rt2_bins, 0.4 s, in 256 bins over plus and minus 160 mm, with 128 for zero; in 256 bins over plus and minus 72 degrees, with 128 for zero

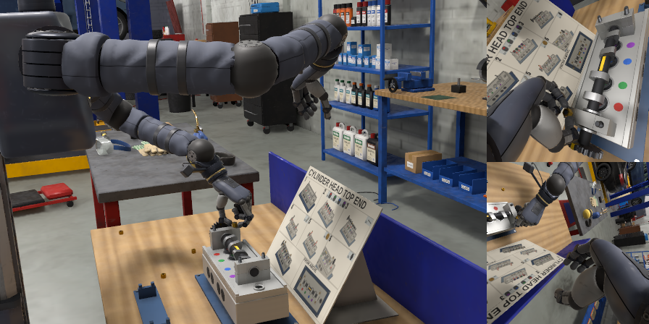R 640 -50 1234, 37 12 -92, -38 92 -4, 44, tips 15 17 124, 21 76 126, 4 76 125, -12 77 122, -27 78 110. L 474 114 925, -1 0 -100, -69 73 1, 7, tips 18 -31 106, 18 -63 108, 6 -43 74, -10 -40 66, -21 -39 60. Base. Camera 53 -1274 1452, 30 92 -23, 95 -32 -5

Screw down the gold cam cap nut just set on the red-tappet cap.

0 128 128 128 128 128 128 138 128 128 128 128 128 128 128 128 128 128 128 128 128 128 128 128 129 128 128 127 206 235 128 128 128 128 128 128 128 128 128 128 128 128 128 128 128 128 128 128
